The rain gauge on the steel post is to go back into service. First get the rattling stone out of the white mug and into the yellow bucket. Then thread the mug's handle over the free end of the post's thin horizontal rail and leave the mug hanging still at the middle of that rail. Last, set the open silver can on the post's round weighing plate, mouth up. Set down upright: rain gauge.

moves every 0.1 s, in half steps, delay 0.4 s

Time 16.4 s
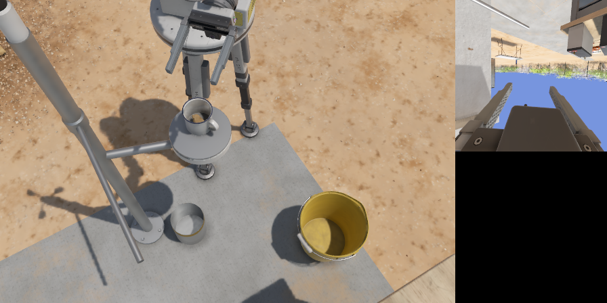C563 R478661371467521408594496466080e476596494

hold
R497502500501502496500
R491504498503504493500
R483510496505508484500
R472518493507514475500
R467524494509516469500
R467526494509518466500
R468524495508520468500
R468524492508520468497
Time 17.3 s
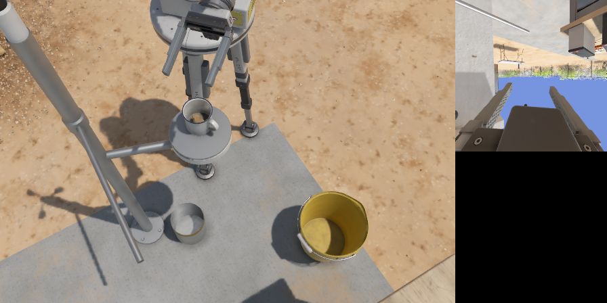C563 R475663371465527410591488461080e476596494

R468526492506520467500
R472526493505520468500
R474526494505520468500
R474526494504522470500
R474524494504522470500
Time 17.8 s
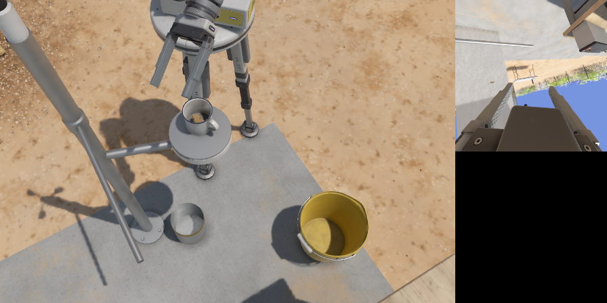C563 R466670369461545420575465444077e476596491

R476526491502522468496
R476528491499524469500
R481530492499524469500
R482530491499524469500
R483530492498524470500
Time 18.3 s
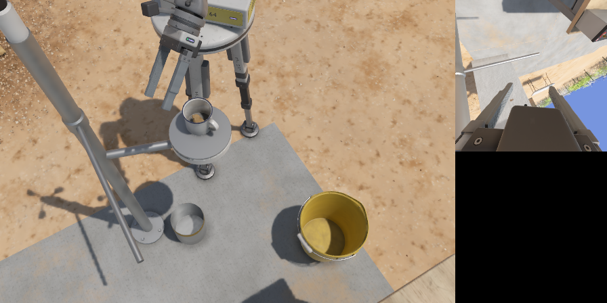C563 R459677367461560430549449429077e477597487

R486532492497524472500
R490532490495522471496
R494534488493522471500
R500536487490522471500
R506538487488520470500
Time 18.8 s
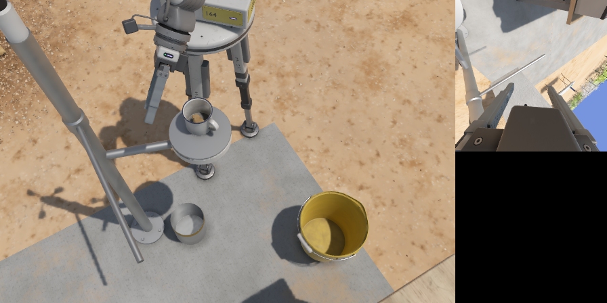C563 R454685364465570437515438423073e477598480

R510540488485518470496
R516542490484514469500
R522544495482512468500
R519544502482510468500
R520546513484508466497
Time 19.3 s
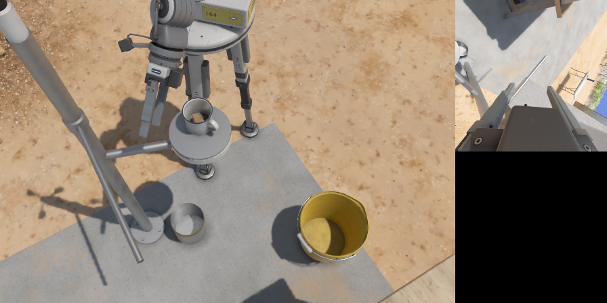C563 R453695361473573437481432429065e477601472

R512544523486508463500e515510481
R510544529489506463500e488506483
R508546538490504464500
R512548543493502464497
R508548547497500462500
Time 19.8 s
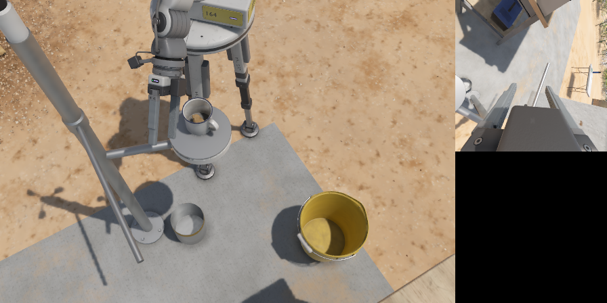C563 R459707362488569428453433443062e488604466

R506550553499500460500
R506550559500500462500
R505548563503498461497
R503546567507496462500
R503548569510496462500
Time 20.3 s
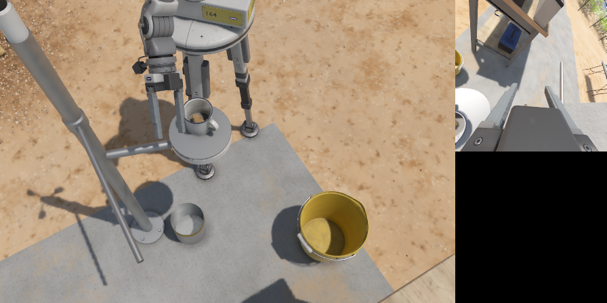C563 R461720373510564424430450449059e483607460

R502548574510496462500e449542446
R501546572513496464500
R499544571514494467500
R500538564513494472500
R498530550511496480500
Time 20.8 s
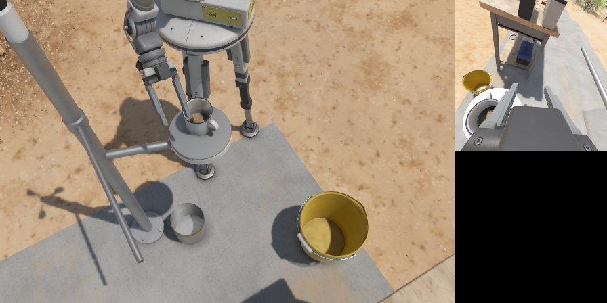C563 R462733391534560428418481446056e471614448

R499518530509498489500
R500508513505498494500
R501504506
hold
hold
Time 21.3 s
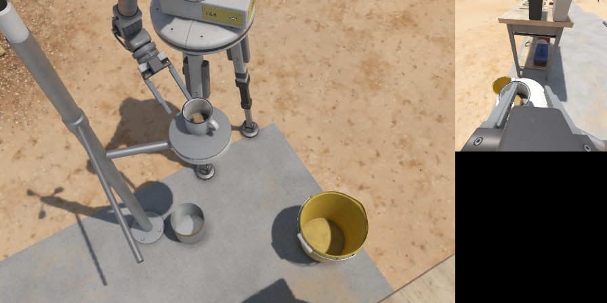C563 R462743408551557436418508443056e456626437

R500500500
hold
R500500500500500500497
R505510497
R512526492500500500497
R520542485e508540465
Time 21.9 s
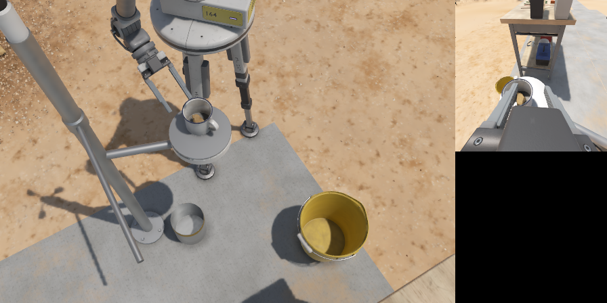C563 R462744409553557437419511442056e454627436

R522552482500500500497e510550459
R522552479
R519546479
R515538484
R509528489
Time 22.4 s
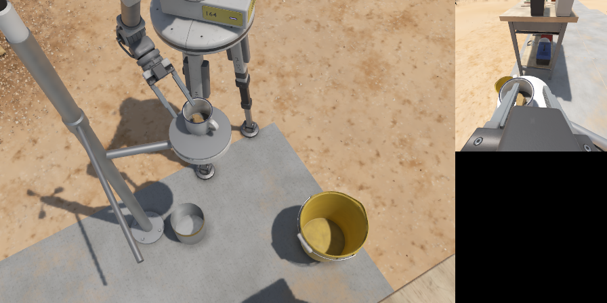C563 R465751407553557437419511442047e455633432

R505516494
hold
hold
R500498500500500500460
R500500500500500500460
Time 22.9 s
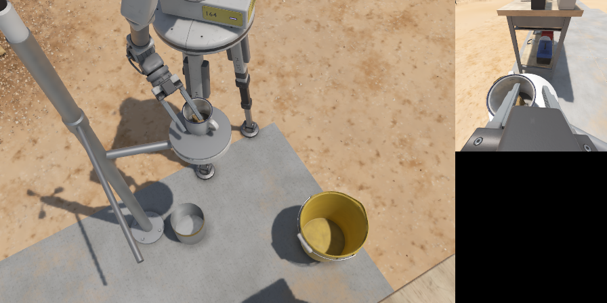C563 R469761403553557437419511442047e456644424

R500500500500500500460
R500500500500500500467
hold
R498500499
hold
hold
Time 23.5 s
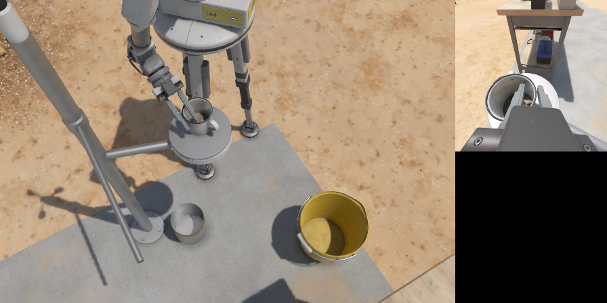C563 R469762403553557437419511442026e456644424

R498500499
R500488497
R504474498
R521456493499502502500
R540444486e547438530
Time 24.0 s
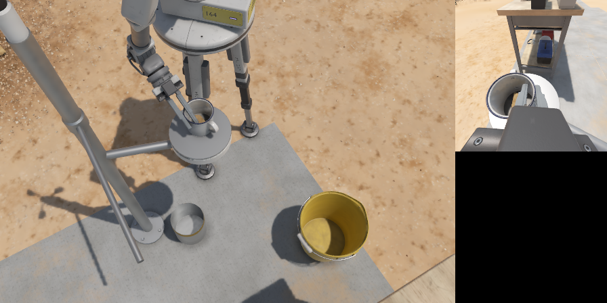C563 R469761403553557437419511442014e456644424

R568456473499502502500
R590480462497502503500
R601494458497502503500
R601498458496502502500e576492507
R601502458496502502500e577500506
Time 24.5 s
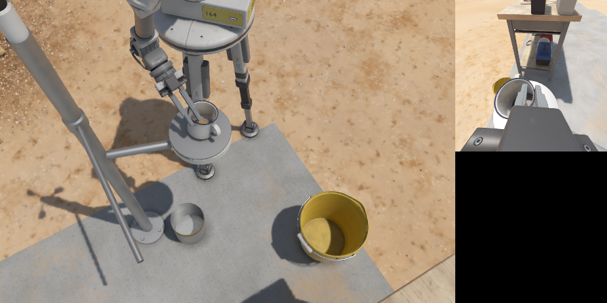C563 R474753401551557436419509443015e462634429

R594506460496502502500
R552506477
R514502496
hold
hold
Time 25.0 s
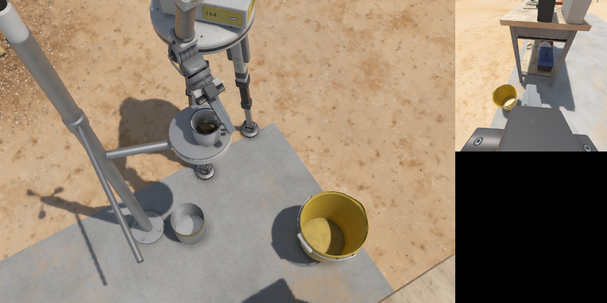C563 R500750389549557434417506444000e482630432

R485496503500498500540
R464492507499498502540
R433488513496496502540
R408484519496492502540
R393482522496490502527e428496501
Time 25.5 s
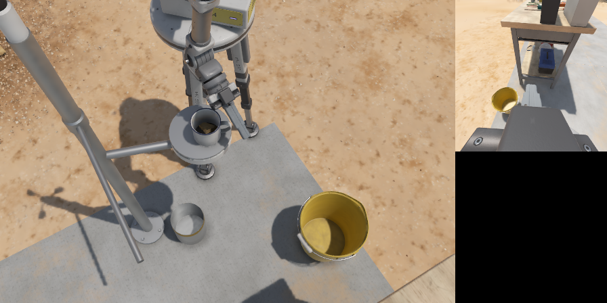C563 R507751387548556433417505445000e486630433

R396482521496490502500e432498502
R408484519496488502500e438500504
R425488517497484500500e448502504
R462492513501476498500
R494496508507466498500
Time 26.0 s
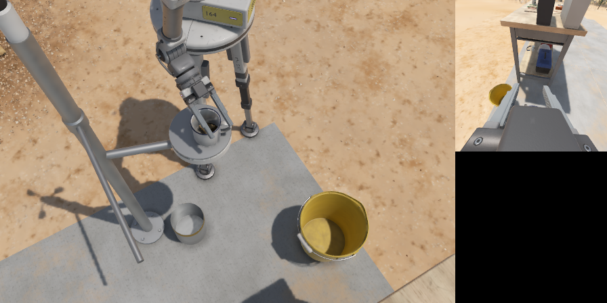C563 R487747391551555434420502440056e473628433

R505498507510462498500
R500496510510462498500
R494496511510464498500
R492494509508464499500
R494496508506474499500
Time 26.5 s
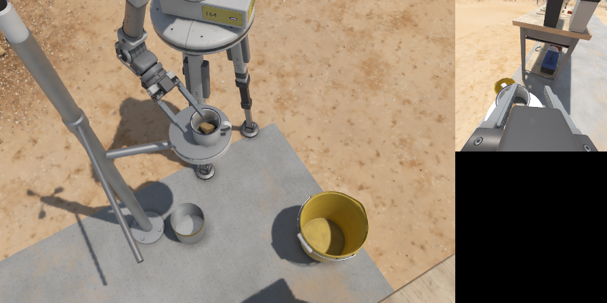C563 R472744394561554442431501428056e461629433

R496498505503484500500
hold
R500500500500496500500
hold
hold
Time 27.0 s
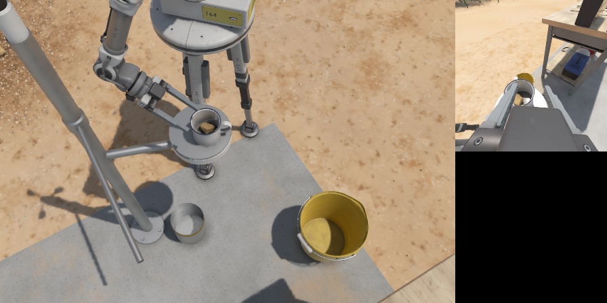C563 R471743397577557473461510409056e459632431

R511518496500502500497
R520536491e510528478
R527550489501500498497
R529554490500500500494
R528552491
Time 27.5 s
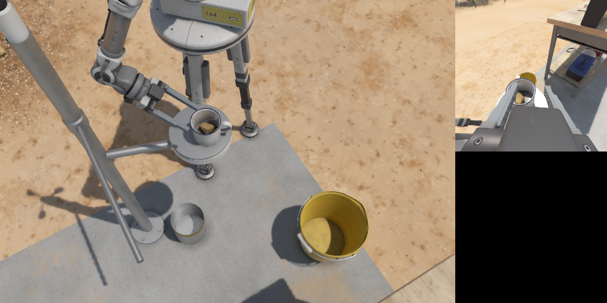C563 R471743397579557476465510407056e459632431

R525544492
R519534492
R514524496
R507514498
hold
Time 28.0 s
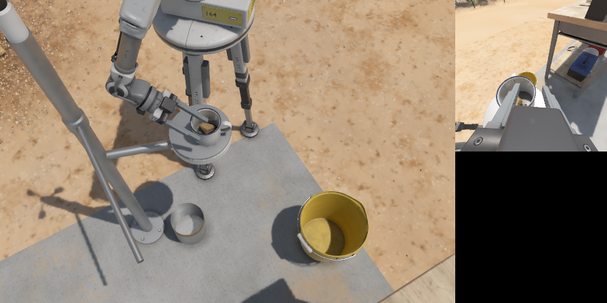C563 R478755395579557476464510407047e461642424

hold
R500498500500500500460
R500498500501500498460
R500500500501500498460
R500500500500500500500
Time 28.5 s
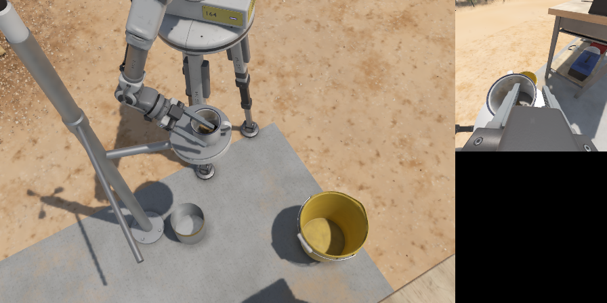C563 R481761394579557476464510407047e462646422

R500500500
hold
hold
hold
R503484500
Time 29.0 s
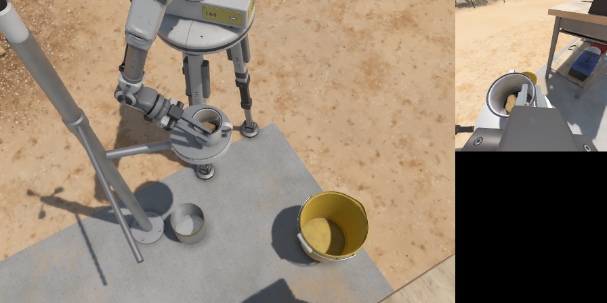C563 R481761394579557476464511407014e461646422

R507466498
R523450490497504500500
R545444479494508501500
R575458471493510499500e549458522
R594482466493512499500
R604496463493514499500
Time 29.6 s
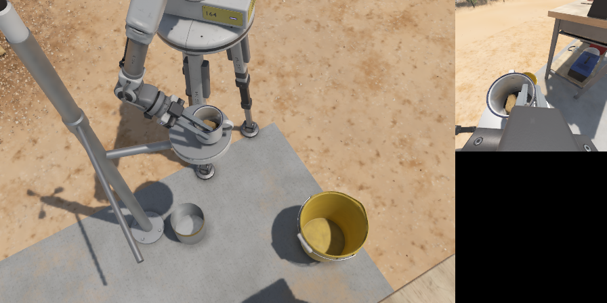C563 R482756393578557475464510407013e462643424

R604500466492514501500
R605508469492514501500e562502503
R603514470493514499500e564512500
R604518473496514499500e564516500
R603518475496514499500e566520501
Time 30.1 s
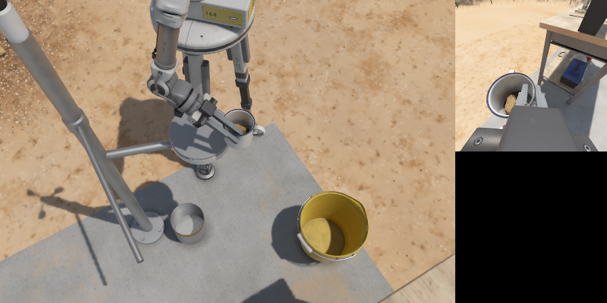C563 R505749384575555463453503412013e475634428

R606524477496514499500e570526502
R606528477496512499500e574532503
R603530477497512500500e573538505
R603532480498512499500
R601534483498512499500
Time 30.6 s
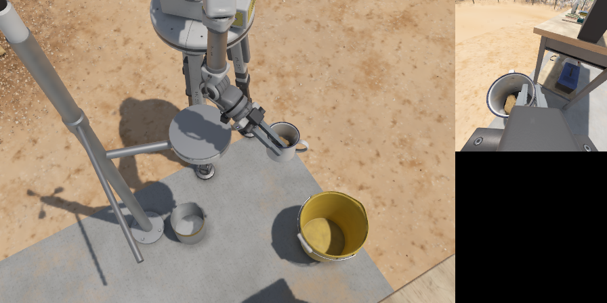C563 R531753377570553451443499418013e492637429

R601536483498512499500
R601538486497512497500
R601542486497512497500
R601544486498510499500
R598542487500510497500
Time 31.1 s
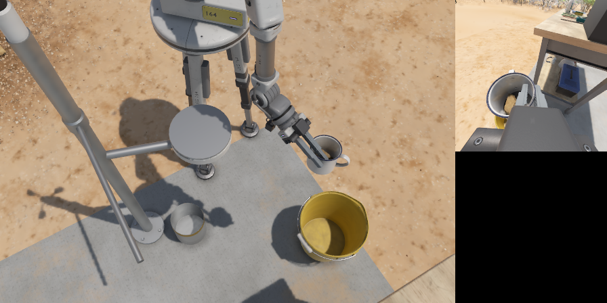C563 R562763371563551441433497426013e512647431

R586536489500510497500
R566530491500508497500
R535516495
hold
hold
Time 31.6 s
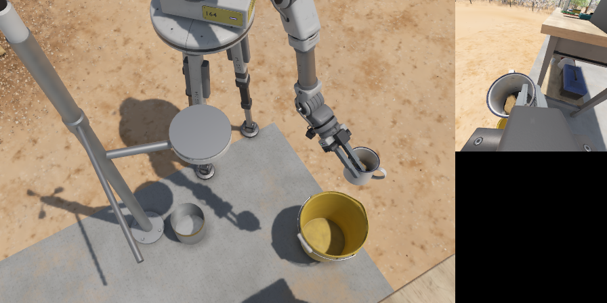C563 R590775368557549434426497433013e529664435

hold
hold
hold
R500498497
hold
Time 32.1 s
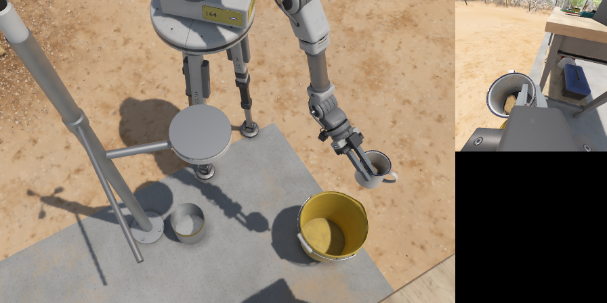C563 R596778367556548433424498435013e534671438

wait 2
R500500500
R500506500e506506505
R500512500e505514504
R500520500e500520503
R500526500e497524500
R502530501e500532500
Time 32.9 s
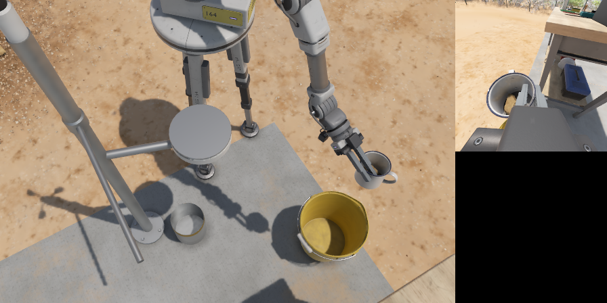C563 R596778367556548433424498435013e534671438

R500538500e500538500
R499546502e500546500
R500550500e501550498
R500544500e501544498
R500534500e498534499
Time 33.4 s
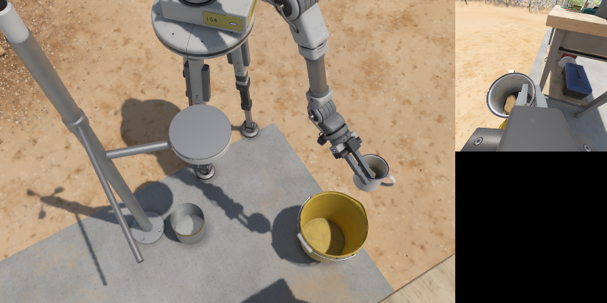C563 R596783367556548433424497435013e535677439

R499536502e498536499
R499538502e498538499
R500536500e500536500
R500532500e500534500
R500536500e500536500
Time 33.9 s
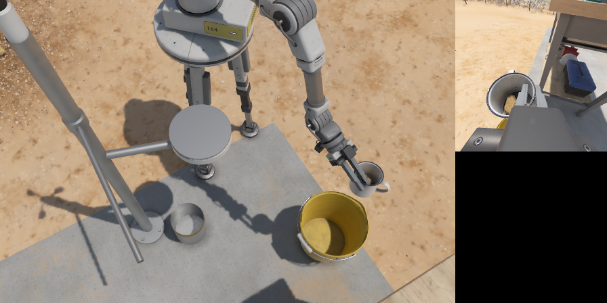C563 R596796367556548433424498435013e535689438

R500536500e498538499
R500540500e498540499
R500538500e500538500
R500534500e500534500
R500530500e498532499
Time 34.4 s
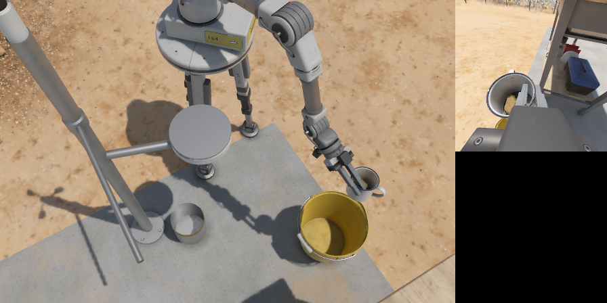C563 R596806367556548433424498435013e535700438

R499534502e498534499
R499536502e500536500
R500538500e500538500
R500538500e500538500
R500534500e500534500
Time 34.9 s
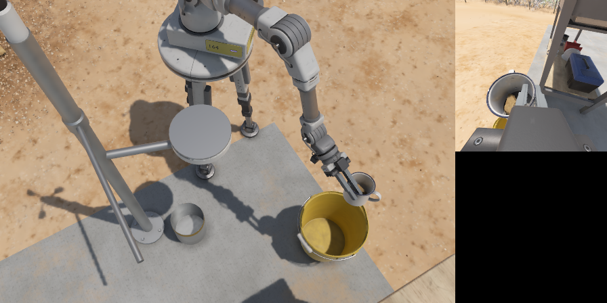C563 R596817367556548433424498435013e535710438

R500530500e500530500
R500530500e498530499
R500530500e498530499
R500528500e498530499
R500532500e498534499
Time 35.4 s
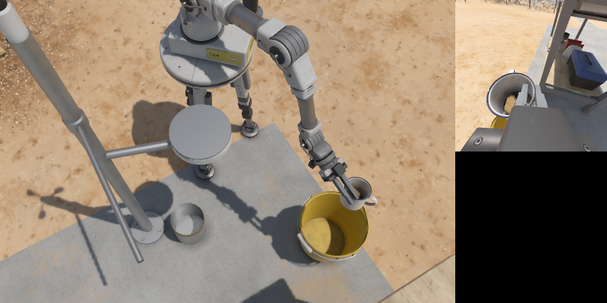C563 R596827367556548433424498435013e535720438

R500536500e500536500
R500534500e500536500
R500538500e500538500
R499538502e500538500
R500536500e500538500
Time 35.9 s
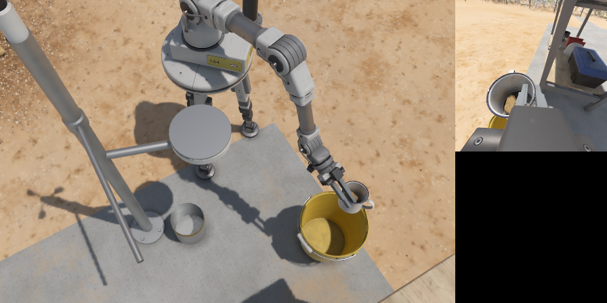C563 R596836367556548433424497435013e535729438

R500536500e500536500
R500534500e498534499
R502534501e498534499
R500534500e500534500
R500532500e500532500
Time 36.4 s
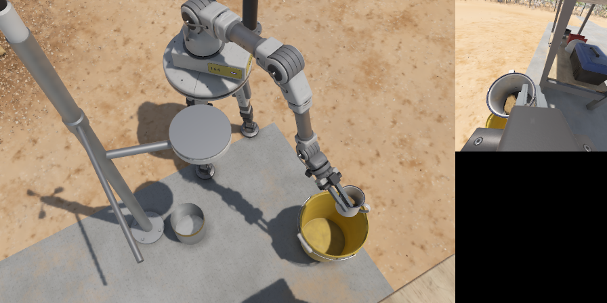C563 R596846367556548433424498435013e535739438

R500530500e498530499
R500528500e498530499
R500532500e498534499
R499536502e500536500
R499534502e500534500
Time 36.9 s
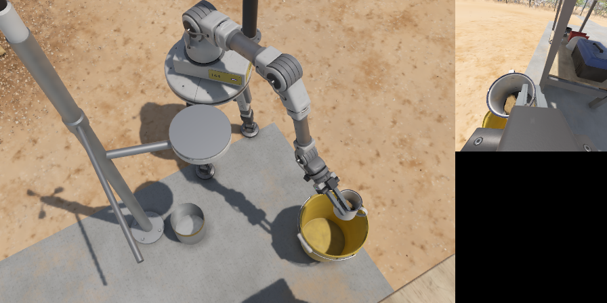C563 R596856367556548433424498435013e535749438

R500526500e499528502
R501518498e499520502
R500510500e499512502
R500504500e498506499
hold
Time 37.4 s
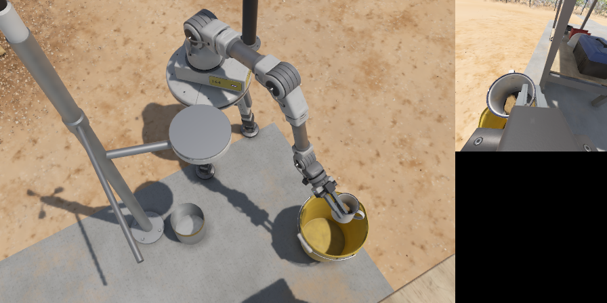C563 R596865367556548433424498435013e535758438

hold
hold
hold
R501502498496496502500
R502506494489492504500
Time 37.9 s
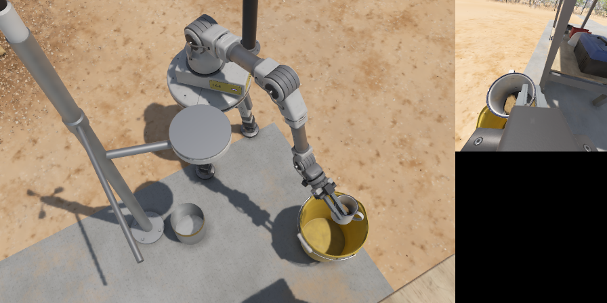C563 R596868367556548433424497435013e535761439

R503514490482486506500
R506518487476480511500
R506522489472478513500
R506520492470480512500
R505520494470480515500
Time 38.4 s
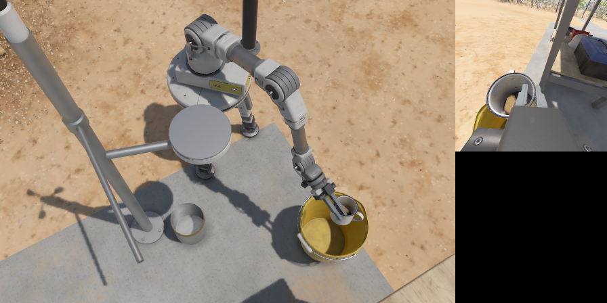C563 R596869367557547433426495433013e535763439

R505518494470482515500
R507518495470484515500
R507520498469484516500
R504518498468486518500
R504518501468488518500
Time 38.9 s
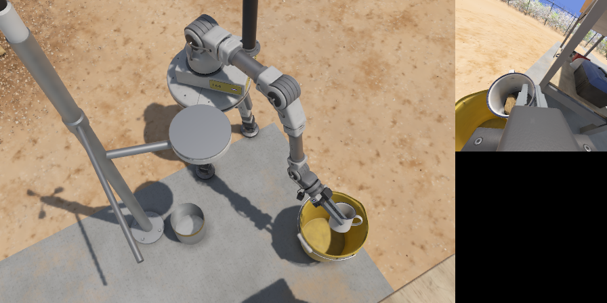C563 R598874363565537434443467425013e538775440

R506516502468490518500
R505516504468490518500
R503516505468490518500
R503516505469492519500
R505512507469494519500
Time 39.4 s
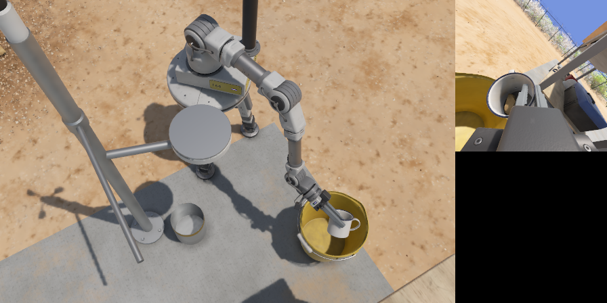C563 R599880363570528434461437433013e540787443

R505514507468494521500
R505514509468494521500
R504514508468496521500
R504512511470498522500
R504512511470498522500
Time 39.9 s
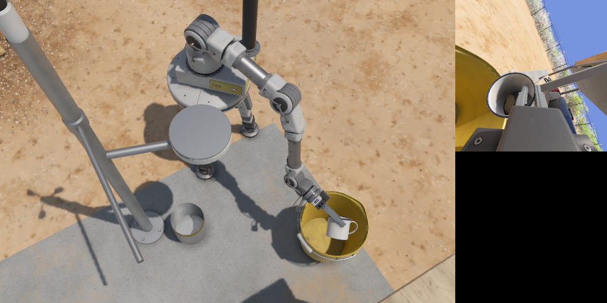C563 R601884364571521433477416450013e542798449

R504512511468498523500
R503512513468500523500
R503512513470500525500
R504512514470500525500
R502512514470502525500
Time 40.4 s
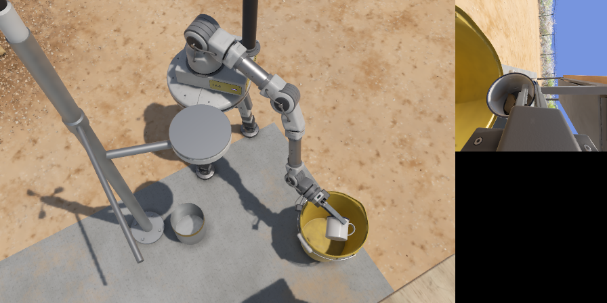C563 R602888367570514430500402480013e543807455

R503510515470502525500
R503510515472502526500
R505510517472502526500
R503510515472504526500
R503510515473504527500
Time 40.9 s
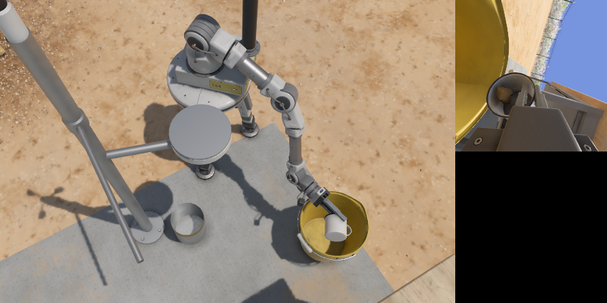C563 R603891370568510427521402506013e544814461

R503510518475504528500
R502508517476504527500e498510509
R503506513481504521500e495506496
R501504508487502513500e497504495
hold
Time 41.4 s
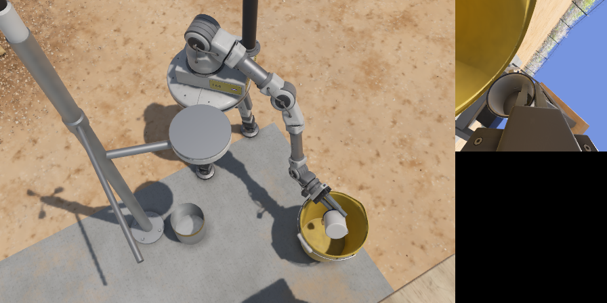C563 R604894374563506423546417532013e544819466

R500500500
R500500500499500502500
R500500500
hold
hold
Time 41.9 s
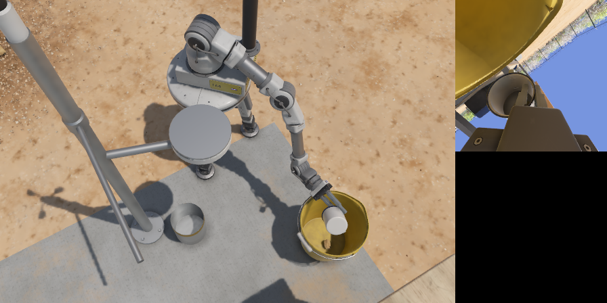C563 R604896377560504420560431542013e543820467

hold
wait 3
R478472490496502489500
R454444478493506477500
R439428471491508470500
R429418466490508464500
